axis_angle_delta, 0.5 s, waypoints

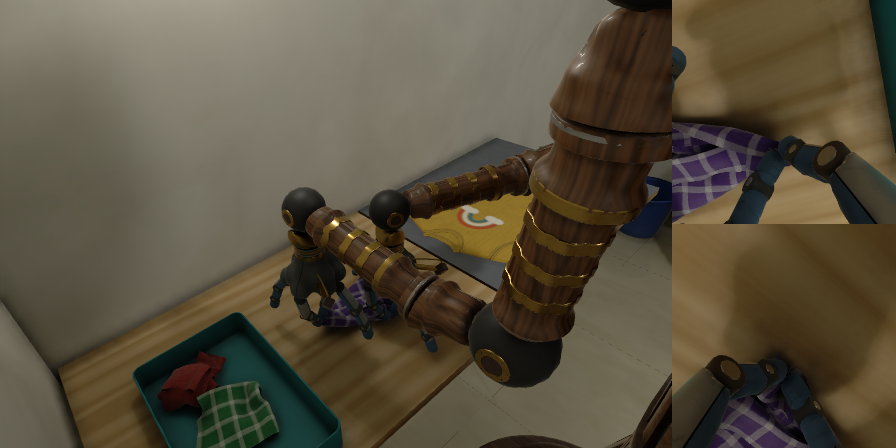R 483 111 19, 0 0 -100, 14 99 0, 1, tips 0 -10 179, 146 0 157, 0 10 179, -146 0 157. L 541 272 69, 1 0 -100, -42 91 -1, 0, tips 0 7 180, 116 0 177, 1 -11 180, -116 0 177. Base. Camera -43 625 778, 67 -48 -57, -63 -78 -8

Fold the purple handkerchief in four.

right position: -0.1 -0.1 -0.1; rotation: -0.42 0.88 -0.21 0.1; gripper: 0.1; thumb: 0.0 2.2 -1.3; index: -0.4 0.0 0.4; middle: 0.0 -3.3 -2.0; ring: 0.4 0.0 0.4
left position: 0.0 0.1 -0.1; thumb: 0.0 -3.4 -2.6; index: 0.1 0.0 0.0; middle: 0.0 4.7 -4.0; ring: 0.0 0.0 0.0
base: 0.0 0.0 0.0
